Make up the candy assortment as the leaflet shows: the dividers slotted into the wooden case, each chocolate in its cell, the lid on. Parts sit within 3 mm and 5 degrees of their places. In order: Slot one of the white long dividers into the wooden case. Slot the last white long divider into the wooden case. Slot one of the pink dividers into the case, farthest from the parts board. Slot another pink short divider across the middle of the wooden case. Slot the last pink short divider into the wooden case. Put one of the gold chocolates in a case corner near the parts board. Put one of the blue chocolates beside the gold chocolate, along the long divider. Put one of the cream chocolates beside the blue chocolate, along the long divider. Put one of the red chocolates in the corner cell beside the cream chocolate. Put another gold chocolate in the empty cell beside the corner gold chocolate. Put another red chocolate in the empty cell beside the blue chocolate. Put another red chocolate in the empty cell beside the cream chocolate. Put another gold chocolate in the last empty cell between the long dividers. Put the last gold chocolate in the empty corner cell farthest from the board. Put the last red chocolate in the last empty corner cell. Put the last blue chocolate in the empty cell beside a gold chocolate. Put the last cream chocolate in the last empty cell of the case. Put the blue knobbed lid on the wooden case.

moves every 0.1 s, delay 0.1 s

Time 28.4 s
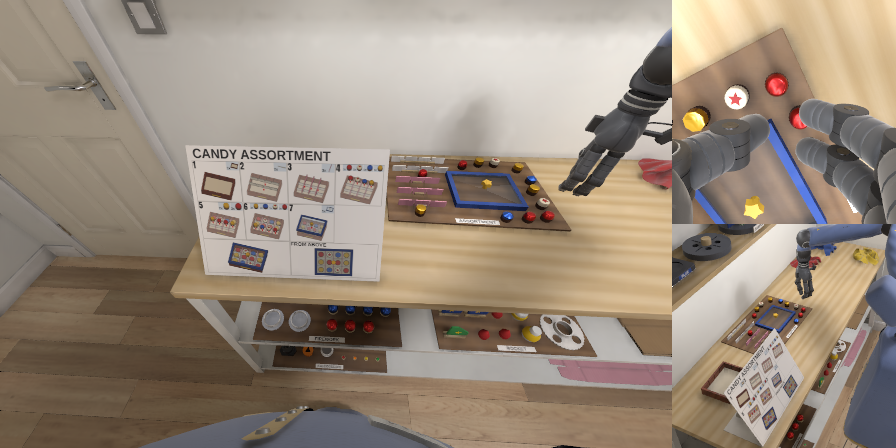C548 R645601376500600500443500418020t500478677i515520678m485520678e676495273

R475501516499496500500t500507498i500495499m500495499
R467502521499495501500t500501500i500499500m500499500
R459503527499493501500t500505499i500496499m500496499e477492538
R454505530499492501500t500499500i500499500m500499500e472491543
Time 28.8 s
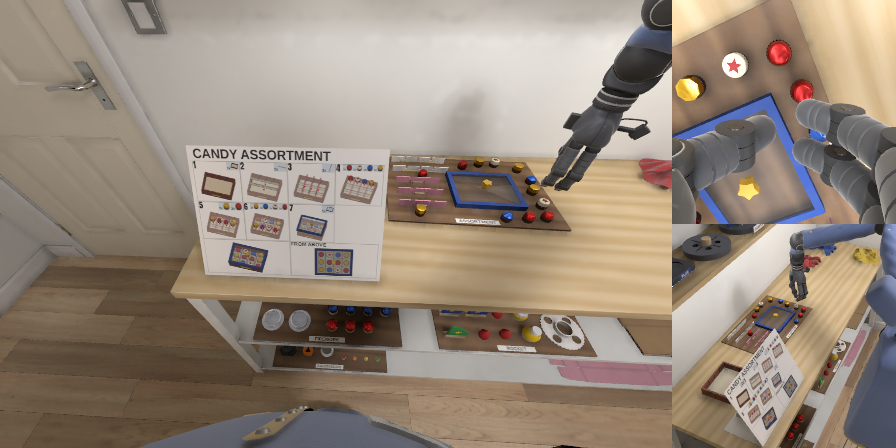C548 R635602383499600499448498415012t500483676i515517677m485517677e671493283

R451504532500492501500t500498501i500500501m500500501e470494544
R451504531500492501500i500501501m500501501
R451505531499491501500
R451505532499491501500
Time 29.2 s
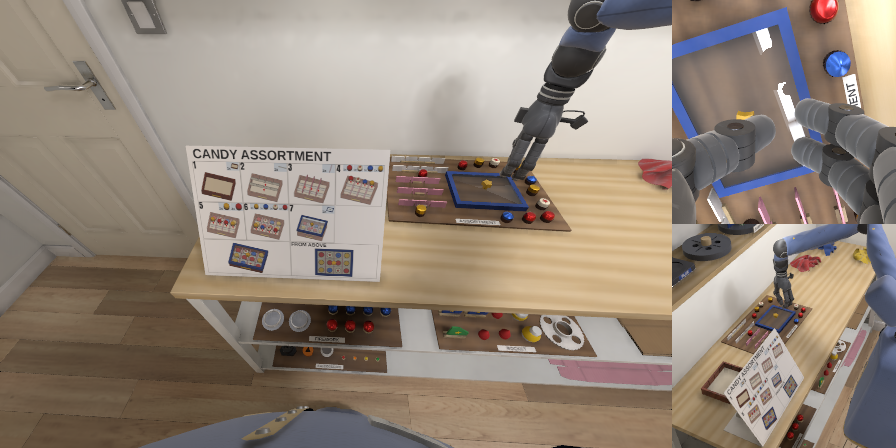C548 R615605396499600496459496409013t500482676i515517678m485517678e658489302

R451505532499492501500e462501541
R451504532500492501500e460501539
R451504531499492501500e459504539
R452504531499492501500e457506538
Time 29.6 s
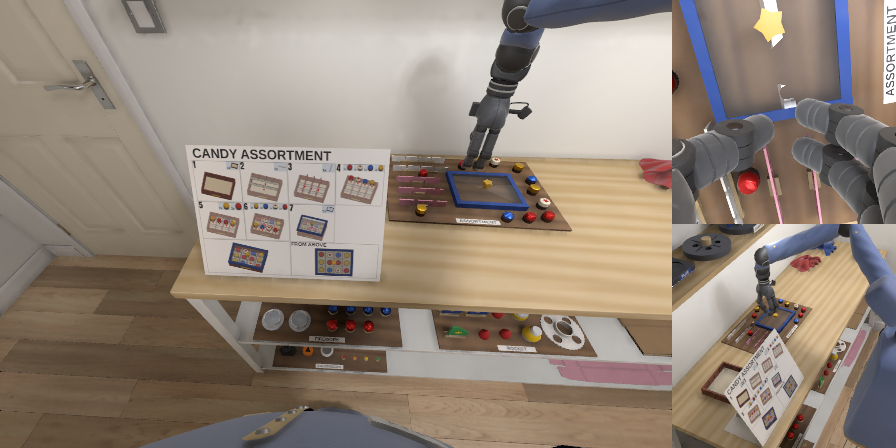C548 R594607411499600494471494405013t500481677i515517678m485517678e640488321

R451505532499492501500
R452505531500492500500
R459504527500493500500
R466504521500494500500
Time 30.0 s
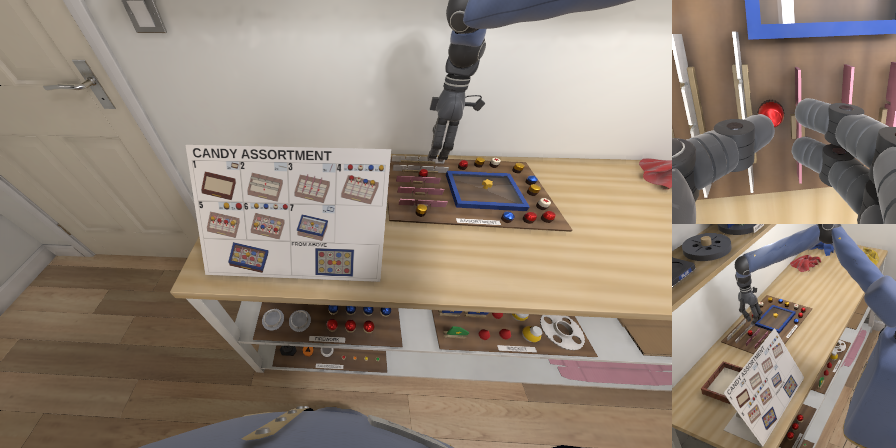C548 R574610425499600491483491402013t500481677i515517678m485517678e620490337

R476505514500495500500
R484507508500497501500
R492506504
R497504502501499500500
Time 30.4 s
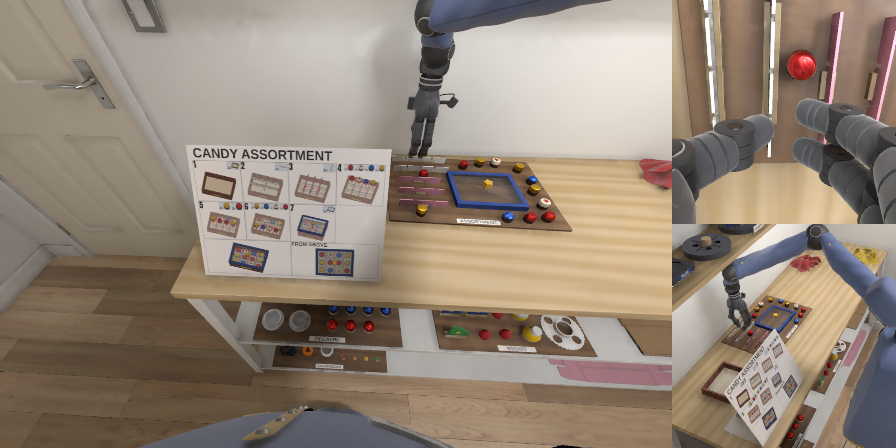C548 R563613432499599490490490401013t500481677i515517678m485517678e609494344

R498502500
hold
hold
hold
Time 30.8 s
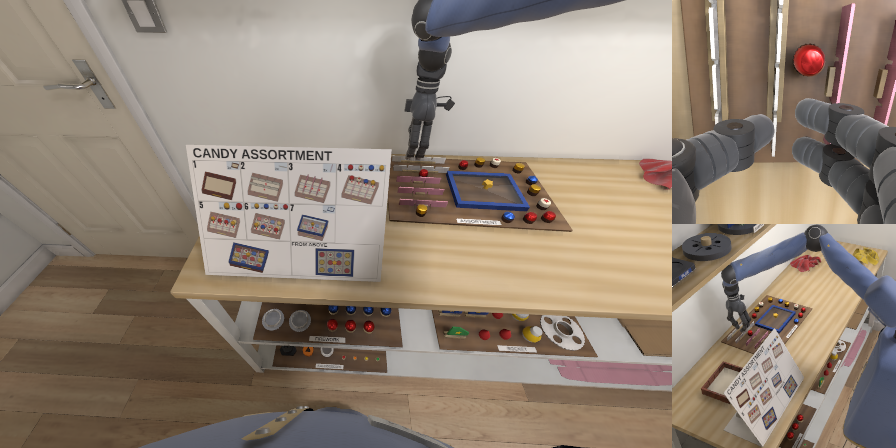C548 R562615433499600490491490401013t500481677i515517678m485517678e608495345

hold
hold
R500499499
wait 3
R500507500
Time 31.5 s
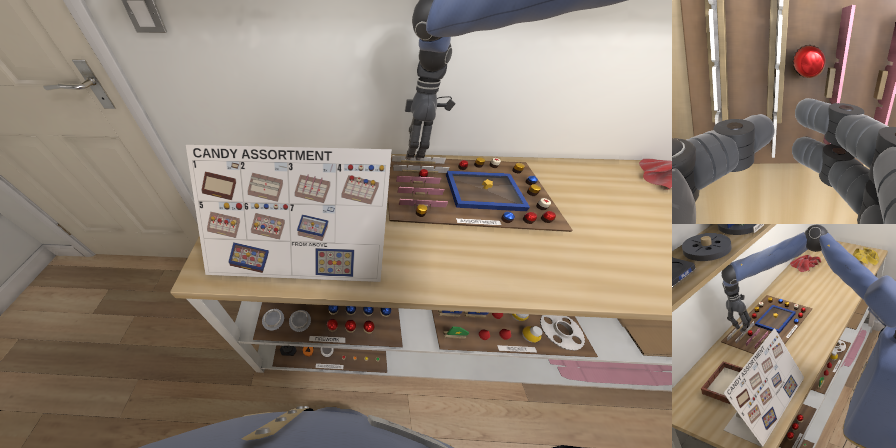C548 R562615433499600490491490401013t500481677i515517678m485517678e608495345

R500516501e496511507
R500521501
R499520500500499500500
R499517499
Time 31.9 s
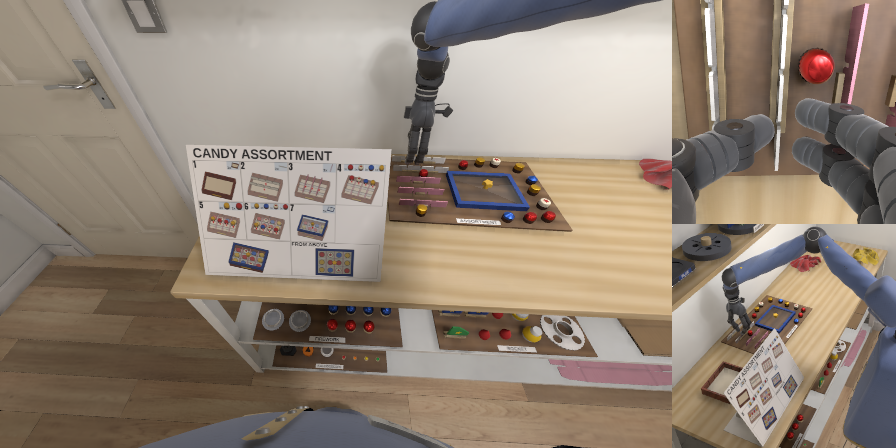C548 R562621434499600490491490401013t500481677i515517678m485517678e608498347

R499513499
R499506499
R499502499e502511504
hold
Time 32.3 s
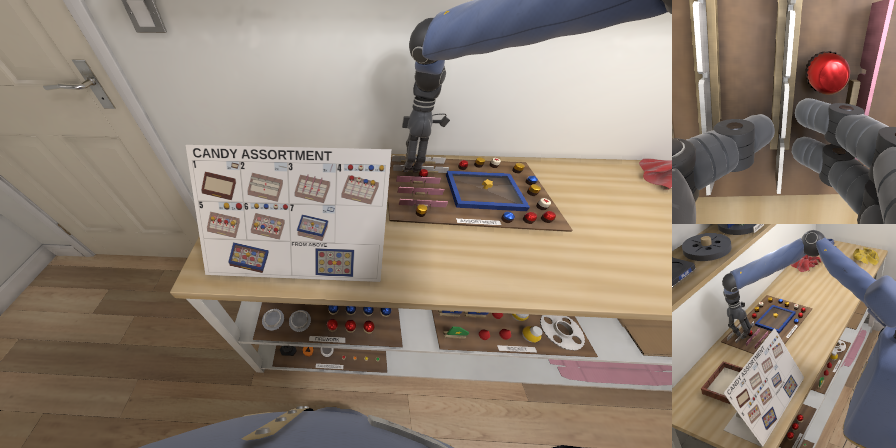C548 R562627433499599490492490401013t500481677i515517678m485517678e608502348

hold
hold
Rt500504500i500496500m500496500
Rt500505500i500495500m500495500
Rt500505500i500495500m500495500
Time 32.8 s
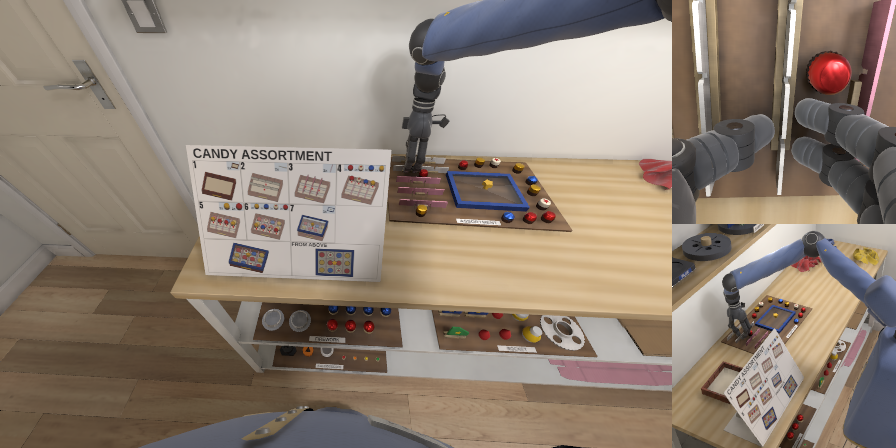C548 R562628434499600490492490401012t500482677i515517678m485517678e609503348

Rt500505500i500495500m500495500
Rt500505500i500495500m500495500
Rt500505500i500495500m500495500
Rt500506497i500495498m500495498
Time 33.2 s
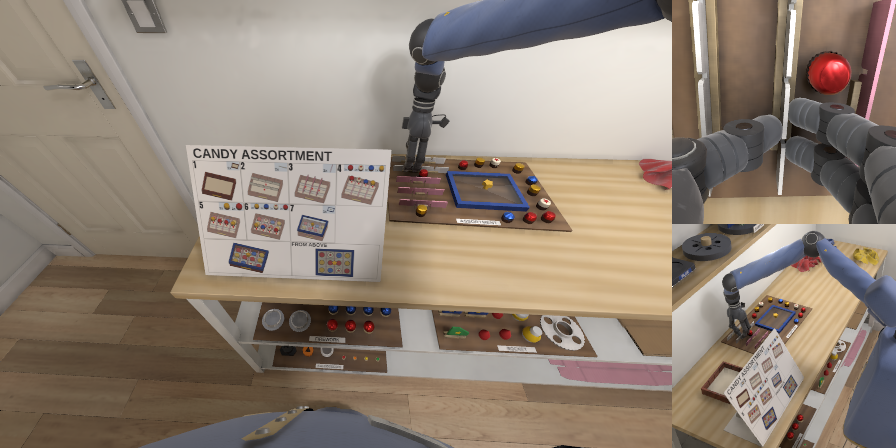C548 R562628434499600490492490401001t500488677i515511679m485511679e609503348

Rt500513493i500490495m500490495
R499497499t500518489i500486492m500486492
R499489499
R498480499t500518491i500485493m500486493
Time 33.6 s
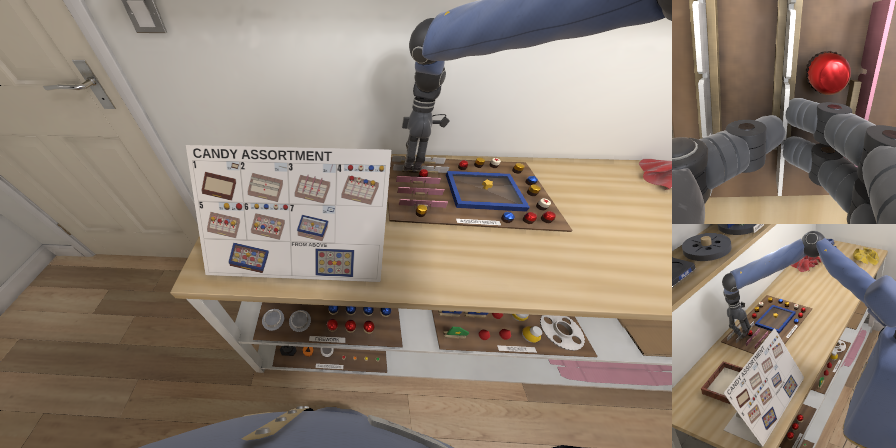C548 R562627433499599490492490401000t500490676i515509678m485509678e609503348

R495470497m500486494
R487465494
R470470488
R453480482500499499500
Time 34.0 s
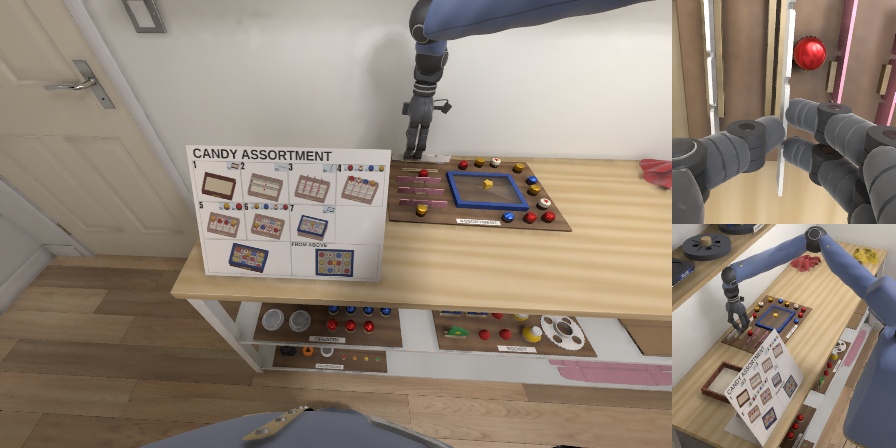C548 R558615432499600491492491401000t500490675i515509677m485509677e608497346

R444490480
R442496480499499500500e475499509
R442499482e472501510
R441499484500498501500e470503511
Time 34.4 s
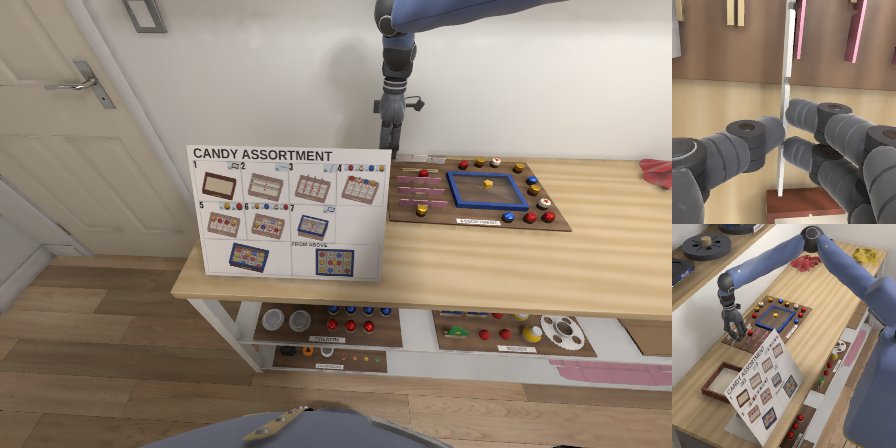C548 R535612424500600490493490401000t500490675i515509677m485509677e601493347

R441499486e468504512
R441499488
R441499490500499500500
R441499491
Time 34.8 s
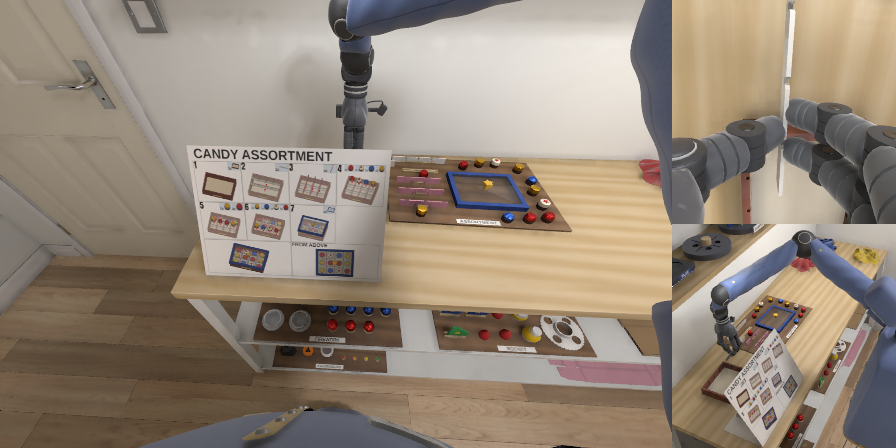C548 R509612419500600490495490401000t500490675i515509677m485509677e587494352

R439498493500499501500
R441499495500499501500e453507508
R448501496
R458502497500499500500
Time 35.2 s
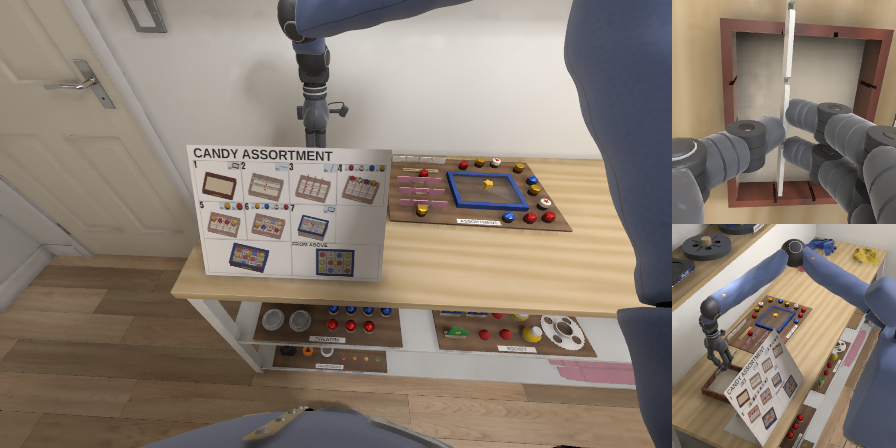C548 R484612416500599490497490401000t500490675i515509677m485509677e568495356

R471506499
R482509499
R491508499
R497505499
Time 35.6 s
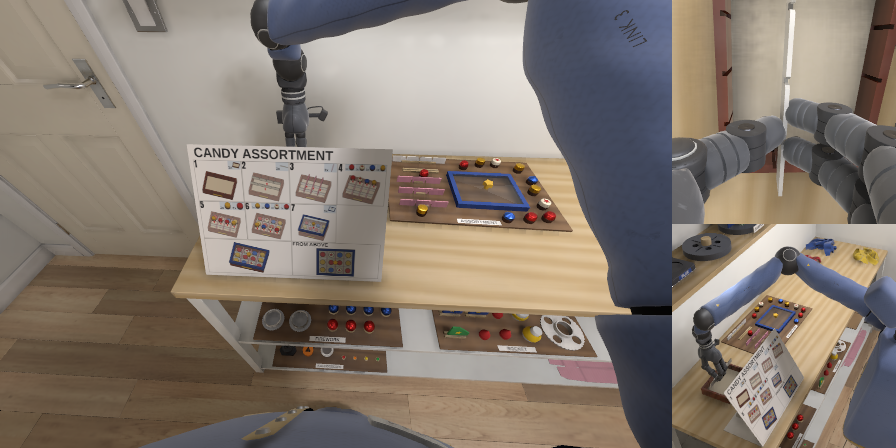C548 R473615416500599490498490401000t500490675i515509677m485509677e556498357

R499502499
hold
hold
hold
R499504500500500501500
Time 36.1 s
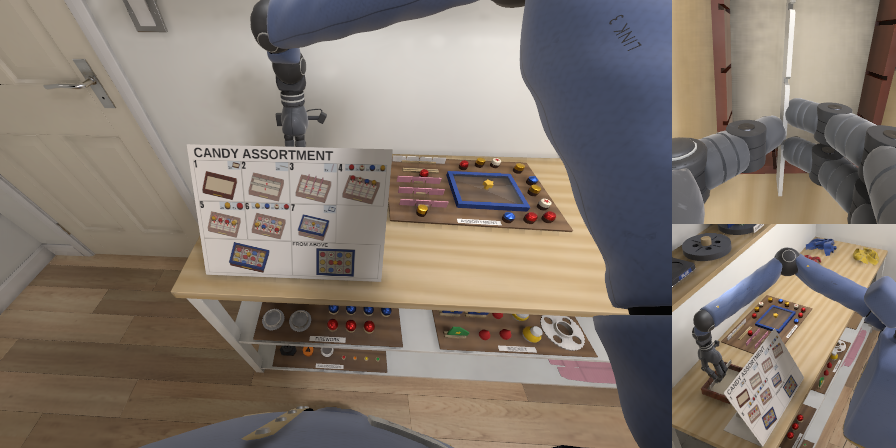C548 R473616416500599490498490401000t500490675i515509677m485509677e556500358

R499507500
R500508500
R500505499500501500500
R499503499
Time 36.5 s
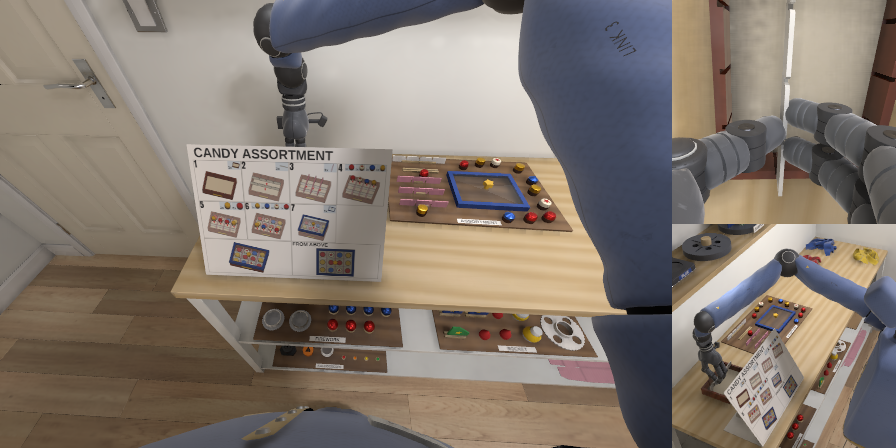C548 R473619416499599490498490401000t500490675i515509677m485509677e556502359

R499501499500500500500
R500501500
hold
R499500499
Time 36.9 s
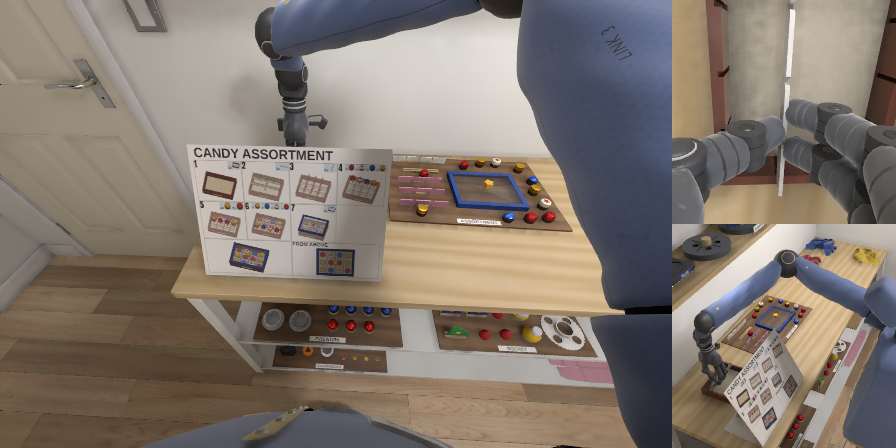C548 R473620416499599489497489401000t500490675i515509677m485509677e557503359

R498500497
R499501498
hold
hold
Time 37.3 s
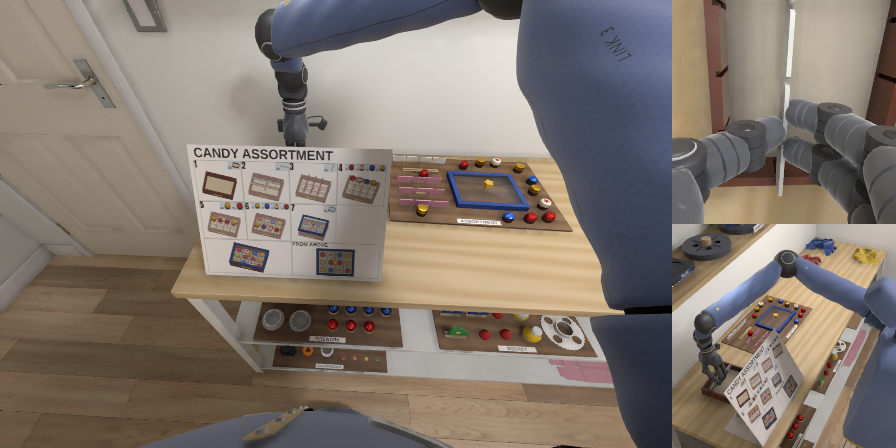C548 R473621416499599490497490401000t500490675i515509677m485509677e557503359

R499500499
hold
hold
R499503500499500500500
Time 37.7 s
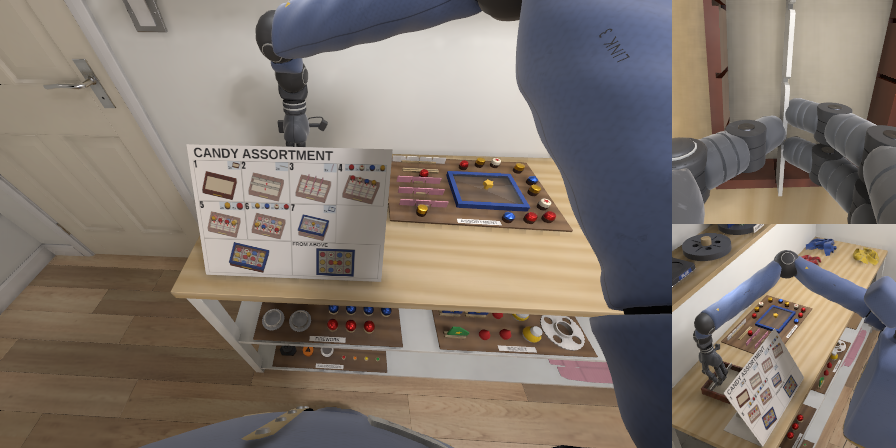C548 R473621416499599489497489401000t500490675i515509677m485509677e557503359

R499508500
R499511499499500500500
R499510499
R499508499
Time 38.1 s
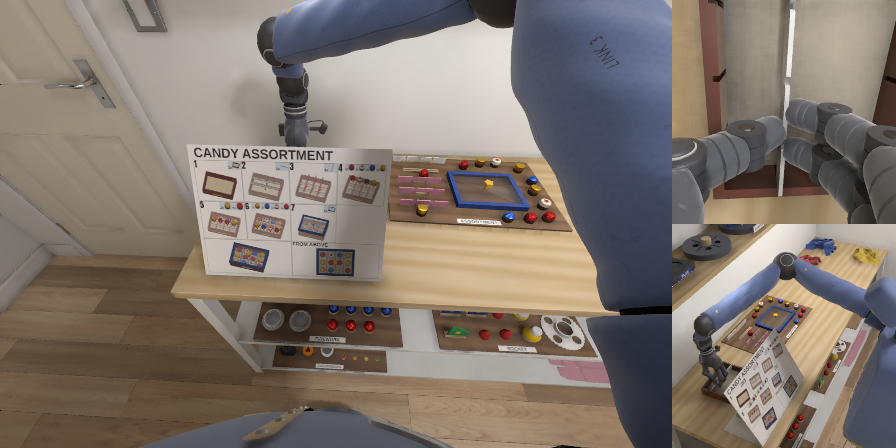C548 R473625416499599488497488401000t500490675i515509677m485509677e556506360

R499506499
R499503499
R499501499
hold
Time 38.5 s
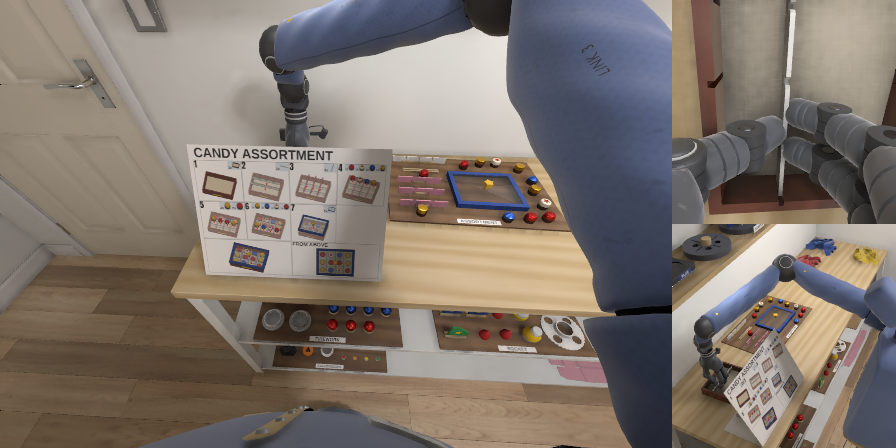C548 R473628416499599488497488401000t500490675i515509677m485509677e556508361

hold
Rt500509496i500493497m500492497
Rt500501500i500499500m500499500
Rt500499500i500501500m500501500
Rt500497500i500503500m500503500
Rt500497500i500504500m500504500
Rt500495500i500505500m500506500
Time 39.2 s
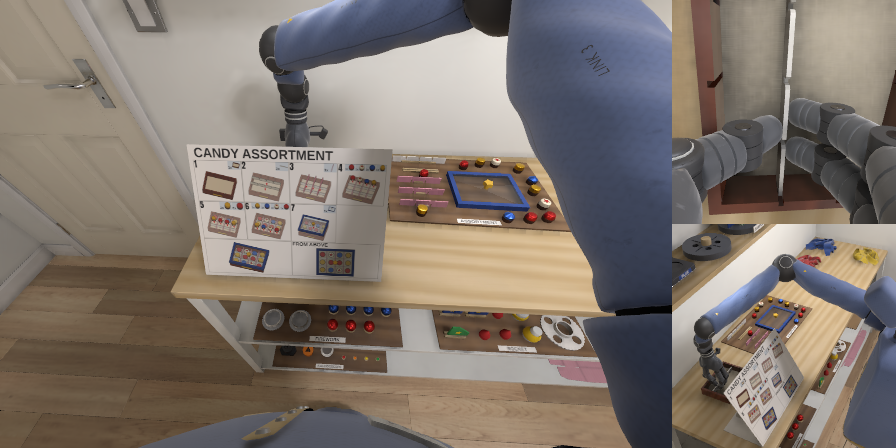C548 R473628416499599488497488401002t500487676i515512678m485512678e556508361

hold
Rt500495501i500503500
Rt500495501
Rt500495501
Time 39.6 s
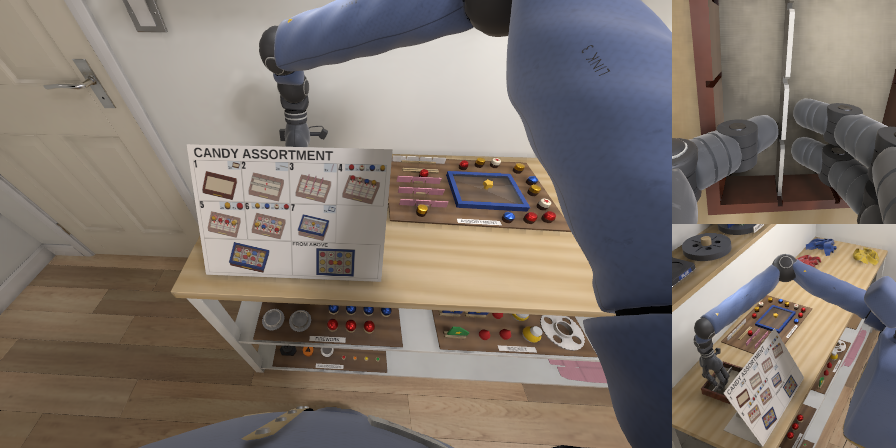C548 R473628416499599488497488401011t500483676i515516678m485517678e556508361

Rt500496501
hold
R499494499
R499485499
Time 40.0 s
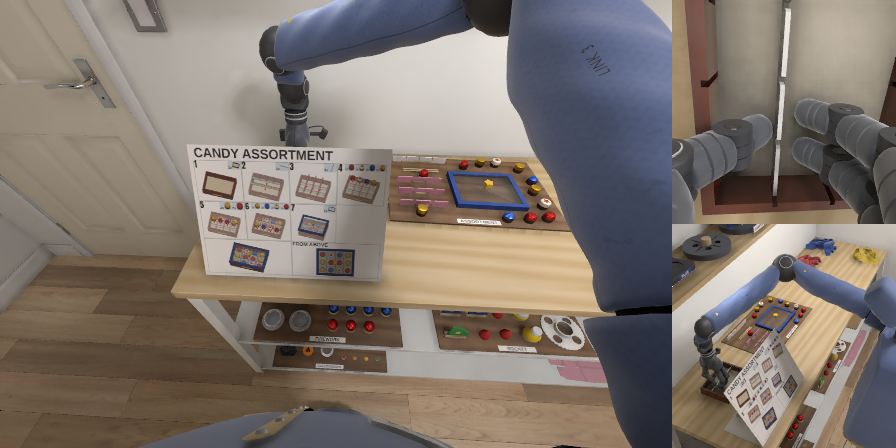C548 R473628416499599488497488401015t500480677i515517678m485517678e556508361

R501477500500505499500t500501500
R505473501500513499500t500502500e506490497
R513474503500522500500e518491497
R524477506499529500500e527489495
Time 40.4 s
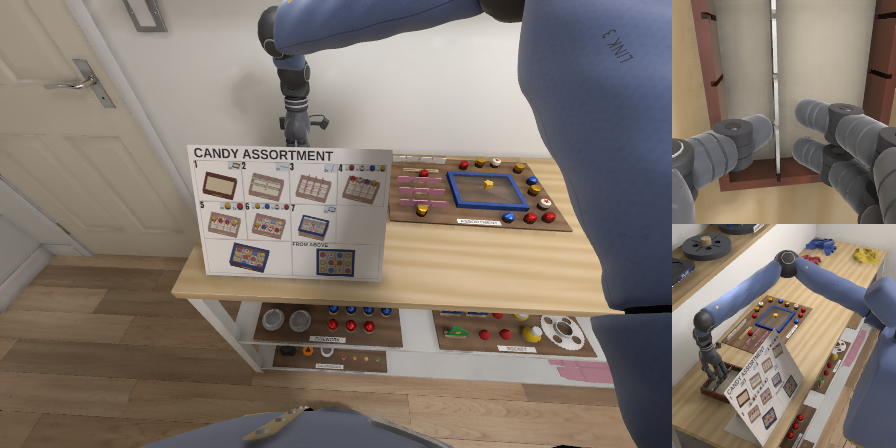C548 R474618417498599489484488402014t500480677i515517678m485517678e558504359

R532482508499532500500e534495496
R536487509499533500500e540504498
R538494510499533501500e543513500
R538498510499532501500e542512498
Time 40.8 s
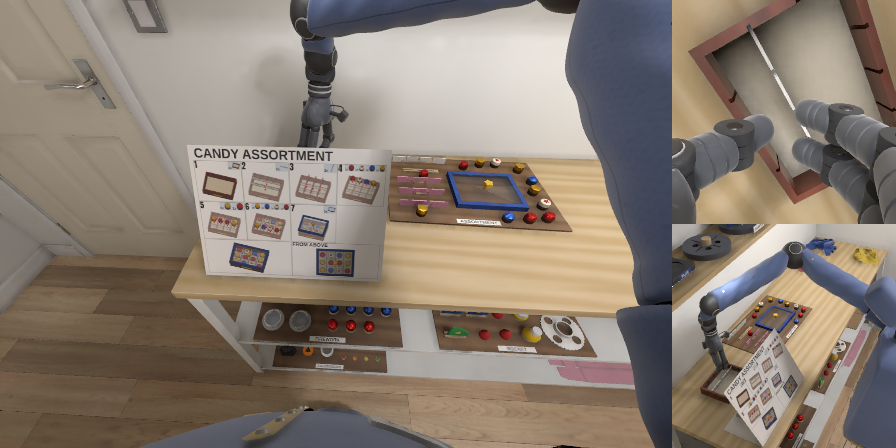C548 R488612421491599490440487421014t500481677i515517678m485517678e573501357

R538499509499532500500e536502494
R538499509500533500500e536501492
R537498509500533500500
R537499509499533500500
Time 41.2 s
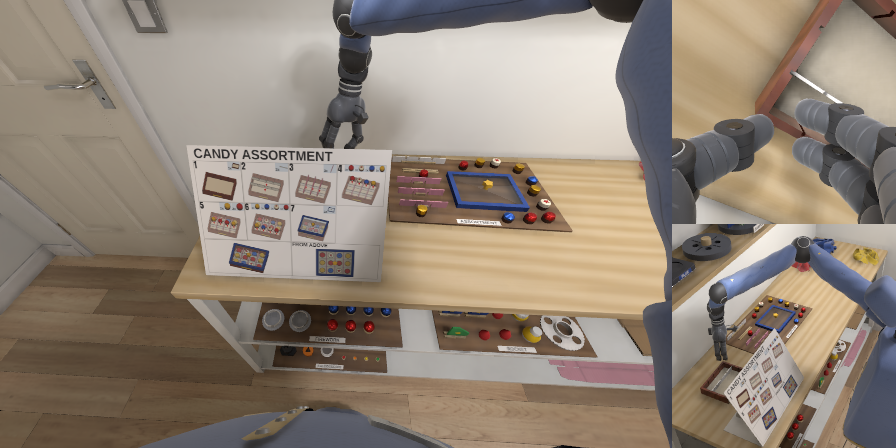C548 R505612425486599495410486460014t500481677i515517678m485517678e592503354

R537499510500533500500
R538499510500533500500
R537498509500532501500e532512491
R537499509500532501500e531511490
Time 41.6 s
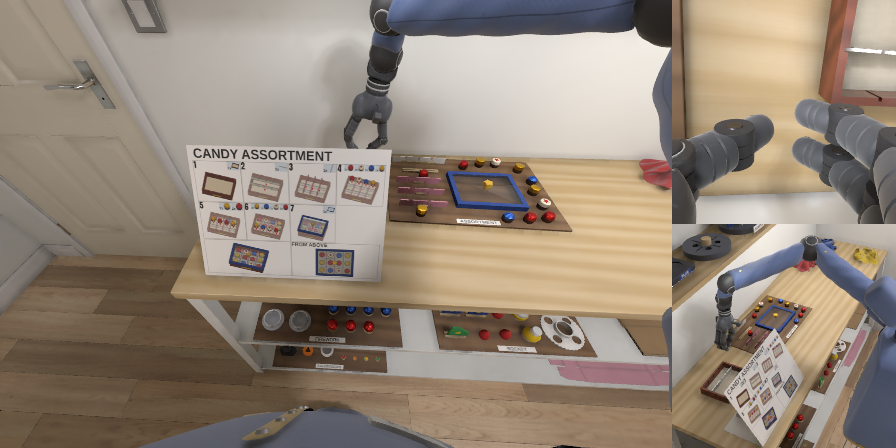C548 R522612430484599502402484508014t500481677i515517678m485517678e608508351

R536498509501532500500e527511491
R537499509501533500500e524508491
R537499509500533500500e519497489
R537498509500533500500e516497490
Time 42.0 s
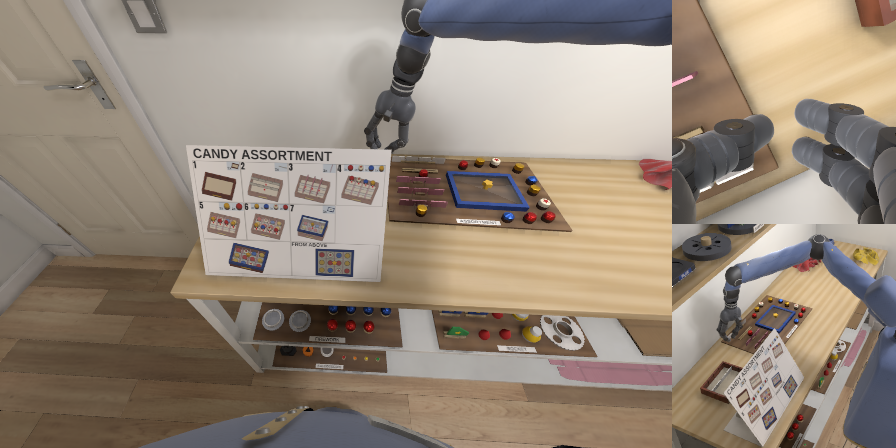C548 R539612435486599510418483554014t500481677i515517678m485517678e621512346

R536498509501533500500e516504492
R537499510501533500500e516508493
R537500510501533500500e512506495
R536502510501533500500e506496495
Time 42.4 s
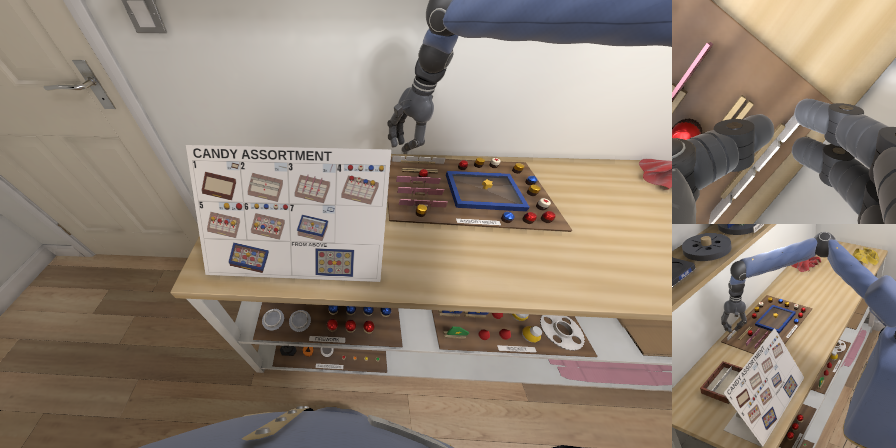C548 R555612439491598516454482587014t500481677i515517678m485517678e628512341

R532505508501530499500e503497497
R525508506501525499500e502506501
R517511504501520499500e502512503
R509511502501515500500e500511504
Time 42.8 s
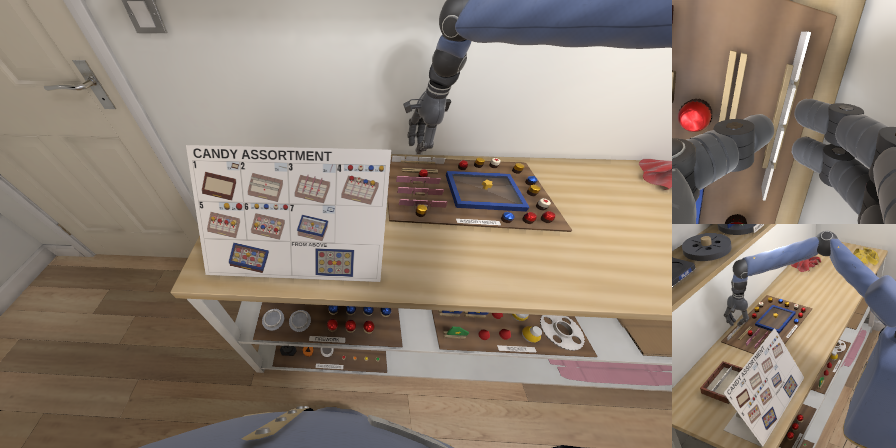C548 R569615443499598519494481598014t500481677i515517678m485517678e631511340

R503509500500510500500
R501505500500506499500
R499501500501503499500
hold
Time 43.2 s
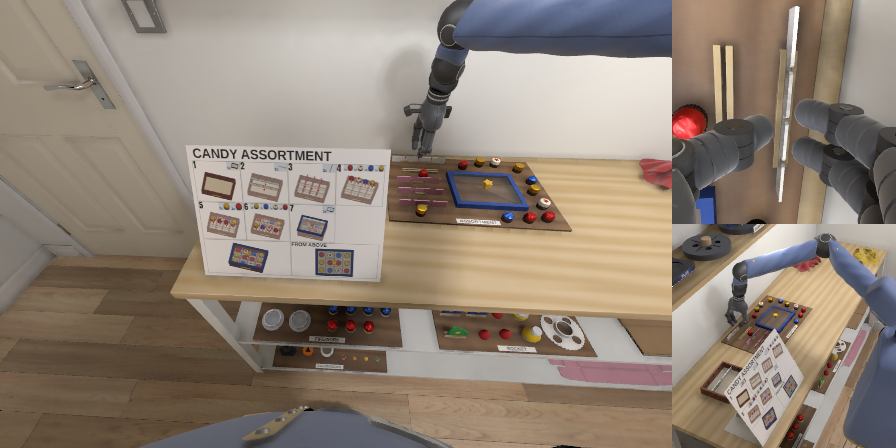C548 R571619444502598519508481598014t500481677i515517678m485517678e631514340

R499499499500500500500
hold
hold
hold
hold
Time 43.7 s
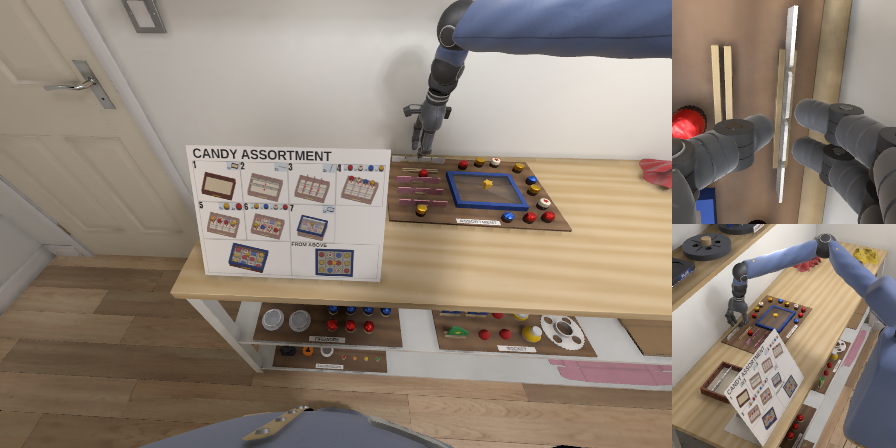C548 R571619444502598519508481598014t500481677i515517678m485517678e631514341

R498498499
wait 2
R499498499
hold
R499499500
R499504503
R499510506
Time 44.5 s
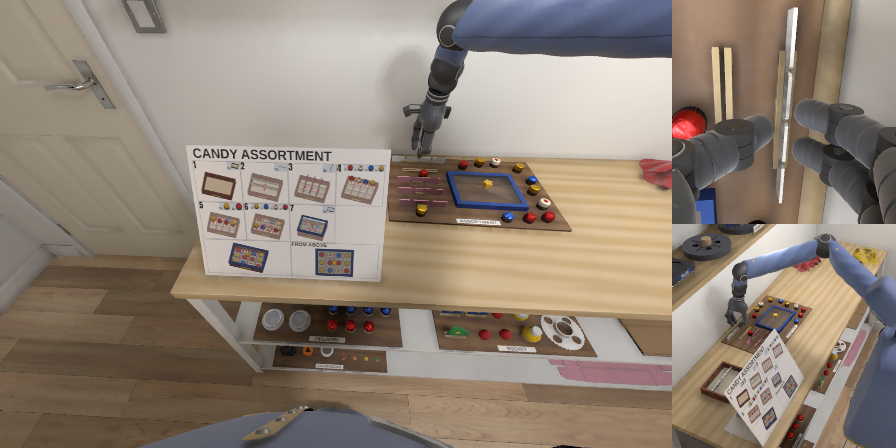C548 R571619444502598519508481598014t500481677i515517678m485517678e631514341

R499514505
R499514502501500500500
R500511500
R500507499
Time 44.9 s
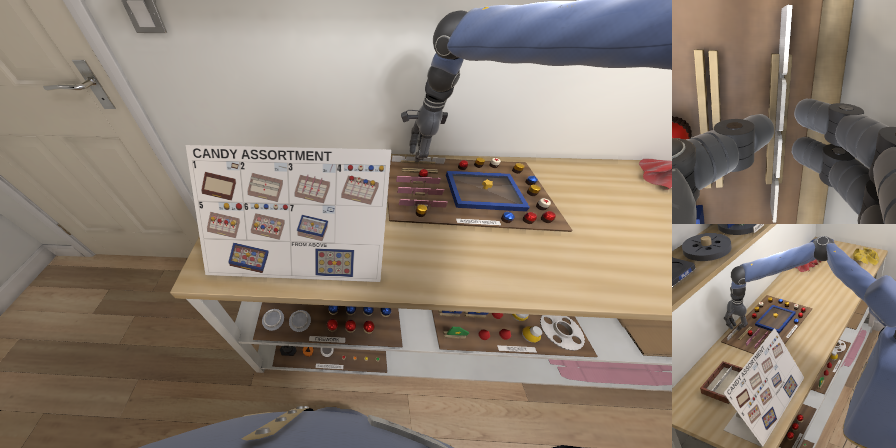C548 R571625446502598519508481598014t500481677i515517678m485517678e630518342

R498504499
hold
hold
hold
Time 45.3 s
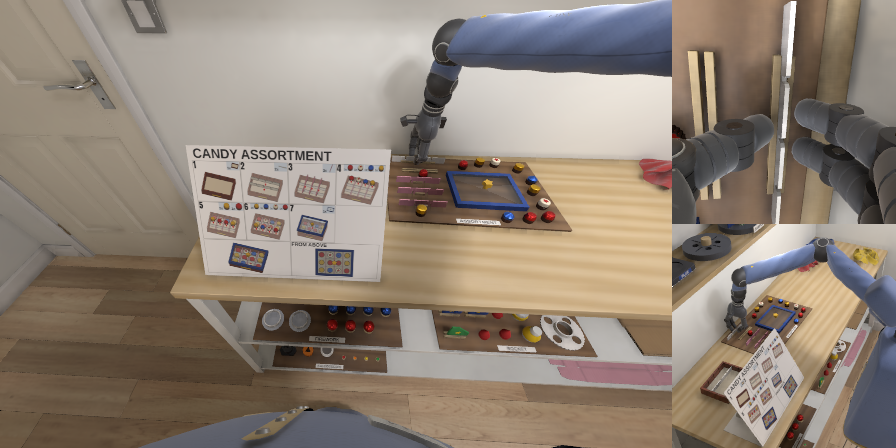C548 R571628446502598520508480598014t500481677i515517678m485517678e630520343

Rt500506500i500496500m500495500
hold
Rt500506500i500496500m500495500
Rt500506500i500495500m500495500
Rt500506500m500495500
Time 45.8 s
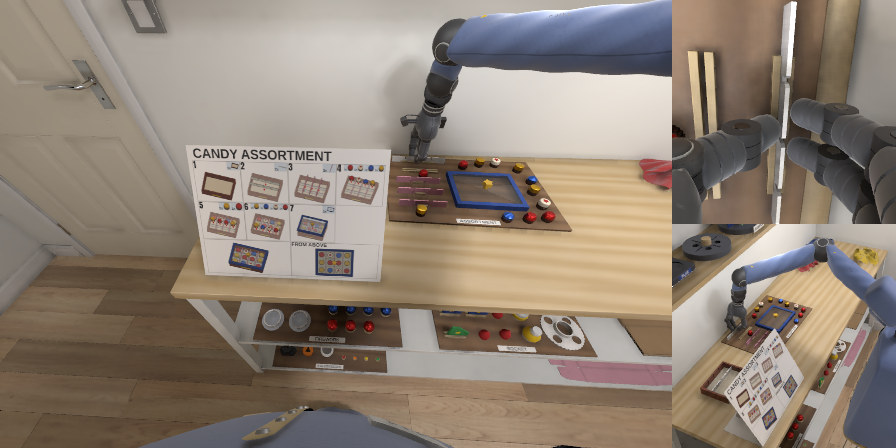C548 R571628446502598520508480598004t500486677i515513678m485513678e630520343

Rt500501499i500495500m500498500
R499500500t500505497i500497498m500497498
Rt500513494i500493496m500492496
Rt500520490i500488494m500487494
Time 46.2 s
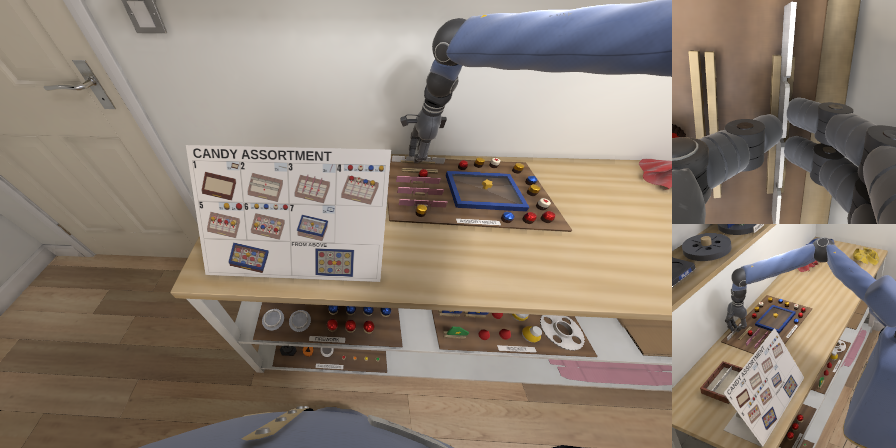C548 R571628446502598520508480598000t500488677i515510678m485510678e630520343

Rt500520490i500487494m500486494
R500494500
R500485500
R498476499500496500500e499488497
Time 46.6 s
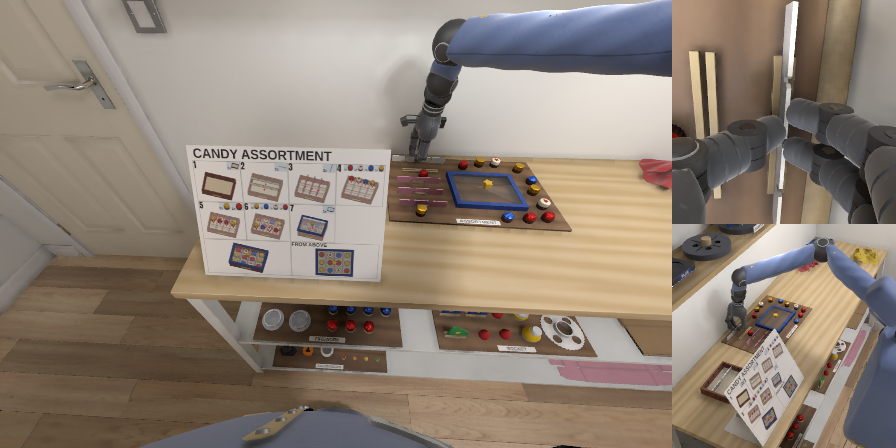C548 R571627446502598519508481598000t500490676i515510677m485510678e630520343

R496470498500490500500e498483496
R489470495499482500500
R480475490499473500500
R472482487499468500500
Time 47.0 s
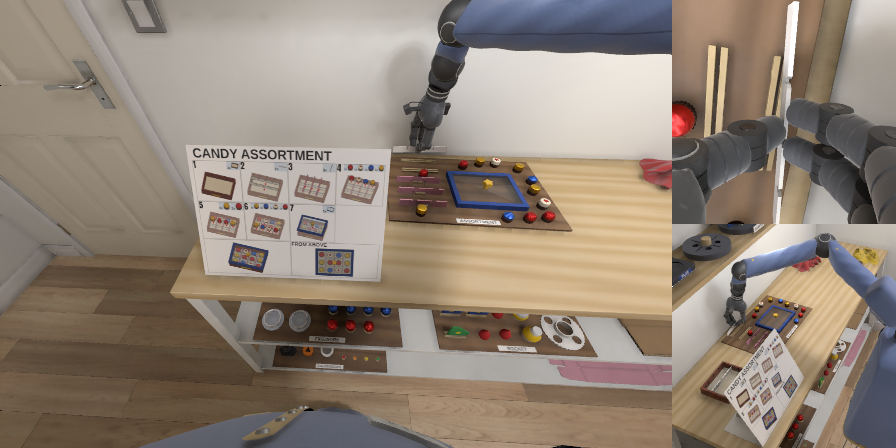C548 R569616445498598519493481598000t500490676i515510677m485510678e630512341

R467489484499467500500e493490501
R465494484499467500500e489491504
R466497484499467500500e488493505
R466499484499467500500e485494507
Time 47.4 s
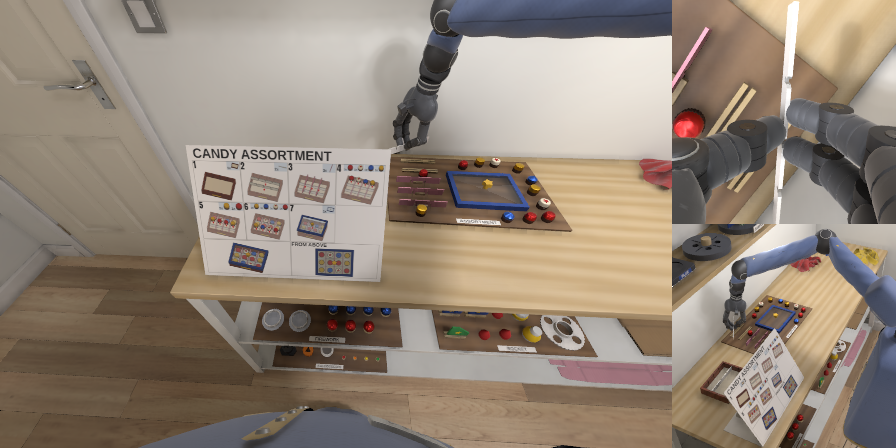C548 R555611439491598515447482583000t500490676i515510677m485510678e627507340

R466499484499467499500
R465498484499466499500
R465498484499467500500
R465498483499467500500e476491508
